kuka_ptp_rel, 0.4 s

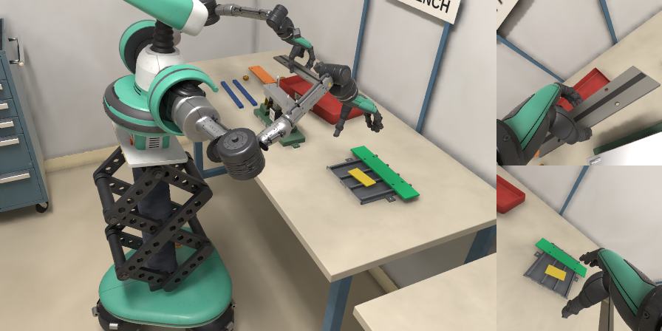R joints 86 87 -58 110 82 -75 23, 495 -401 1070, 1 0 -100, 100 0 1, 96, tips 15 -12 123, 21 106 124, 4 106 125, -13 107 122, -28 104 102. L joints 112 31 -89 97 68 -84 70, 568 49 1061, 0 0 -100, -100 -6 0, 51, tips 16 -11 124, 24 -77 126, 6 -76 125, -10 -43 56, -22 -42 51. Torso joints 228. Base. Camera -258 -1314 1750, 34 74 -58, 92 -40 2

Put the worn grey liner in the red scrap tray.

R: PTP_REL {A1 0.09, A2 -0.02, A3 0.06, A4 0.00, A5 0.03, A6 -0.11, A7 0.00}
L: PTP_REL {A1 -4.76, A2 -2.00, A3 -1.31, A4 -15.29, A5 -2.71, A6 7.45, A7 -8.59}
L: GRIP(36.2)
